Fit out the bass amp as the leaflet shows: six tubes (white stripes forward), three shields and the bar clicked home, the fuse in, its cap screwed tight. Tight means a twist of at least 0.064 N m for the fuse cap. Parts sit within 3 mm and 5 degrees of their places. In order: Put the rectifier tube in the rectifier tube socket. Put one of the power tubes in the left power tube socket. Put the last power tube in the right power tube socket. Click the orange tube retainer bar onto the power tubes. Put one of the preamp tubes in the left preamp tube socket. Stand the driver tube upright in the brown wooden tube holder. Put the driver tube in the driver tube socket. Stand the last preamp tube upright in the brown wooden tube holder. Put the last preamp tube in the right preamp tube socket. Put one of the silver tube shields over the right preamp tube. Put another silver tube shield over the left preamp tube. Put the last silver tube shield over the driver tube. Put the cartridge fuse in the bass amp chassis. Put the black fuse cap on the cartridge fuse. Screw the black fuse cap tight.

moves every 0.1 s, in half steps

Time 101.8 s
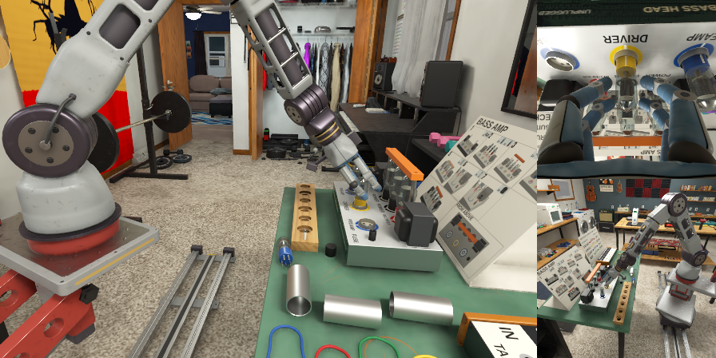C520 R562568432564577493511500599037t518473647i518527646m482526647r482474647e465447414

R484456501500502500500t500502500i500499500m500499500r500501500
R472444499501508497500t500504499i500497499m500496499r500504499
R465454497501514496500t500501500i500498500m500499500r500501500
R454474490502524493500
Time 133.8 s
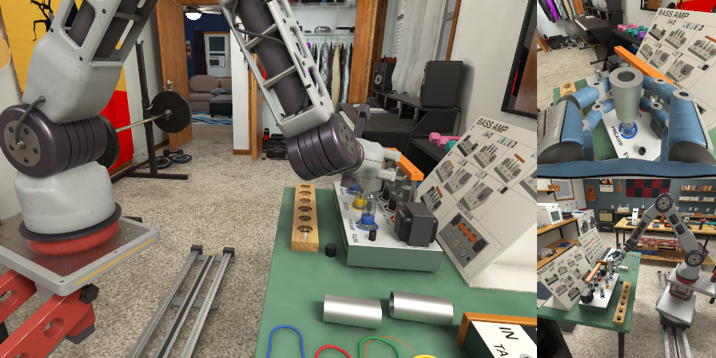C520 R555546406556530577581499441033t518476646i518525646m482525646r482475646e469449372

R500506506503500497500
hold
R500502500500500500500
R500500500
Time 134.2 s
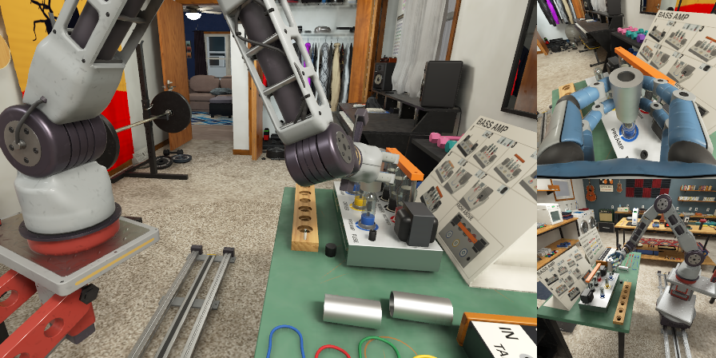C520 R555547407557529577581499441033t518476646i518525646m482525646r482475646e470449372

hold
hold
R501522496
R502544493501500502500
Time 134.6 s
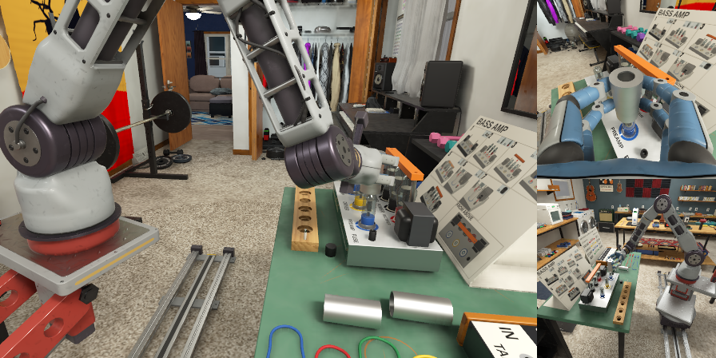C520 R555549406557529577581499441033t518476646i518525646m482525646r482475646e471450371

R502562495
R502564499
R500566500
R500558500
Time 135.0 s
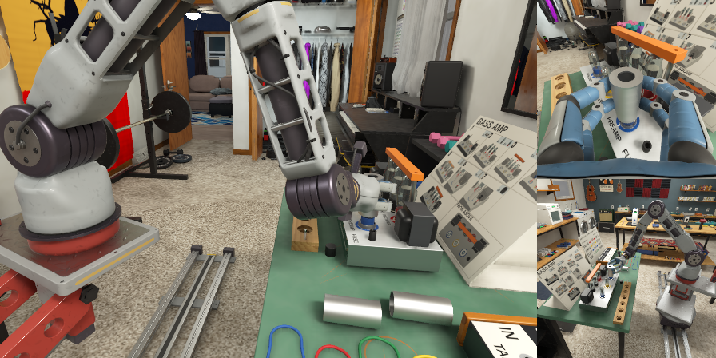C520 R555562406556529577581500441033t518476646i518525646m482525646r482475646e479458369

R500542500
R500528500
Ri500466485r500534485
R500504500
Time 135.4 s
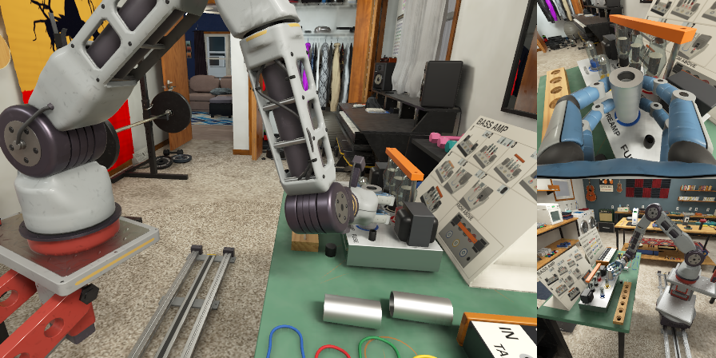C520 R556567406556529577581500441033t518475646i518525646m482525646r482475646e483463368

hold
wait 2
R500504500
R500508500
R500510500
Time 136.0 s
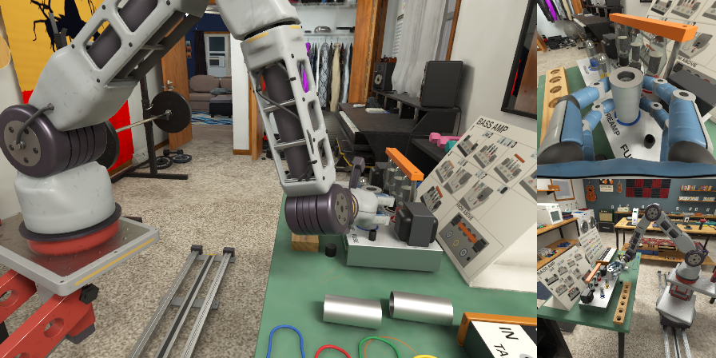C520 R556568406557529577581500441033t518475646i518525646m482525646r482475646e483463368

R501510502
R501514502
R501516502
R501516502498500501500
